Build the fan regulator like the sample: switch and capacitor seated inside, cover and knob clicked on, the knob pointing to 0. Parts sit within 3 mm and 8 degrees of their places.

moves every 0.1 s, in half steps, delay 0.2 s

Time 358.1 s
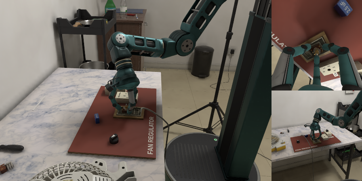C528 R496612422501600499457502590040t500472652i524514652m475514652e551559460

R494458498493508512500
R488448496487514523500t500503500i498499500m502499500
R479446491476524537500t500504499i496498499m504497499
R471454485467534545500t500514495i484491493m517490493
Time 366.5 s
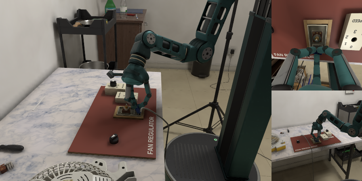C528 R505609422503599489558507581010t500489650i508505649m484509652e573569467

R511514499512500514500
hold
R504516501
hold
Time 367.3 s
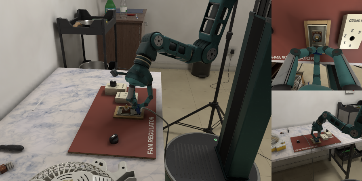C528 R506609421493600495557508581010t500489650i508505649m484509652e577570467

R501510506495500496500
R507514501505500509500
R512514497513500518500
R511514496512500514500
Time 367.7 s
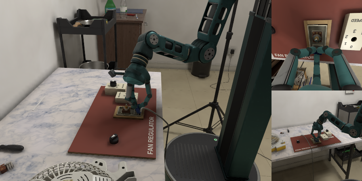C528 R506609422499599488559510580010t500489650i508505649m484509652e576570468

hold
hold
R504508501
R504502501
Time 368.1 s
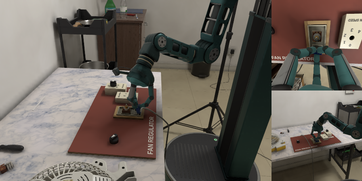C528 R506609421489599494558511581010t500489650i508505649m484509652e579570468

R504502498504498495500
R503502497507498495500
hold
R501502498
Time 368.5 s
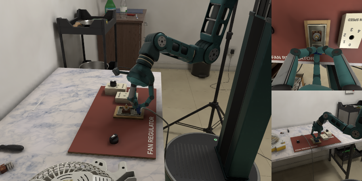C528 R507609421490599495557509581010t500489650i508505649m484509652e579570468

R501502498
hold
R503502500502500501500
R507504498510500513500
R511508496514500524500
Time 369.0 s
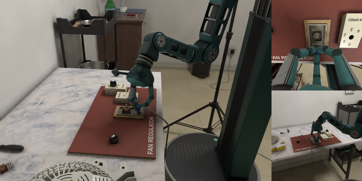C528 R507609421491600498557507582010t500489650i508505650m484509652e578570467

R512508494512500520500
R509512495503500505500
R503514500494500488500
R497514503488498477500
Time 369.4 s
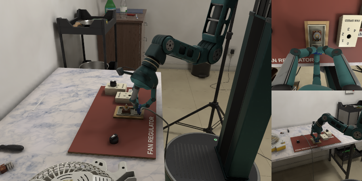C528 R508608421479598505556508582010t500489650i509505650m484509652e582571468

R497514503489500481500
hold
R504514501
hold
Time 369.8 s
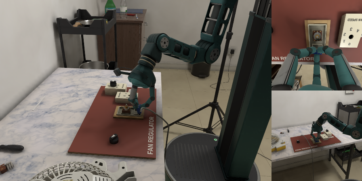C528 R507609421488599499557508582010t500489650i509505650m484509652e579570467

R504514501503498500500
R506512499509498508500
R510508498516500515500
R511510496514500511500
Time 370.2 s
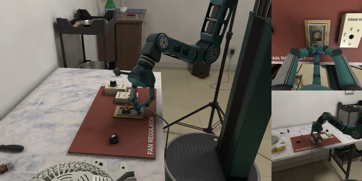C528 R507609421488599499557508582010t500489650i509505649m484509652e579570467

R508512496506500502500
R503514500494500488500
R497516503486500479500
R497516503489500481500
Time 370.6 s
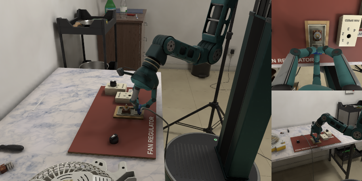C528 R508609420480598506556507582010t500489650i509505650m484509652e582571467

hold
hold
hold
R502510501501500486500
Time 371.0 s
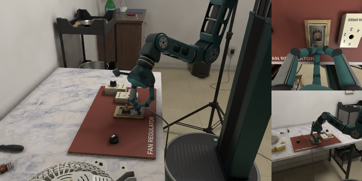C528 R507609421489599499557507582010t500489650i509505649m484509652e579570467

R500506500504502475500
R496508499505502481500
R498510496
R506512499495500509500
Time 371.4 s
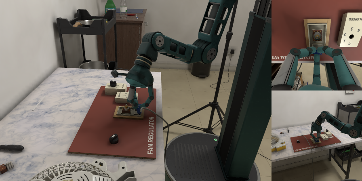C528 R507609421496600501558502582010t500489650i509505650m484509652e575569465

R512514502489500520500
R512514502492500517500
R507514501
hold
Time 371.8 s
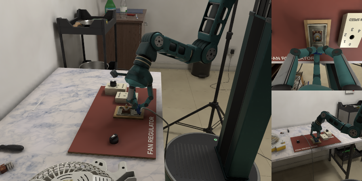C528 R507609421492600498558506581010t500489650i509505649m484509652e577570466

hold
R504504501t500499500i498499500m506496497
R504496501t500493501i505503501m501499499
R503492500t500487502i512507502m495503500
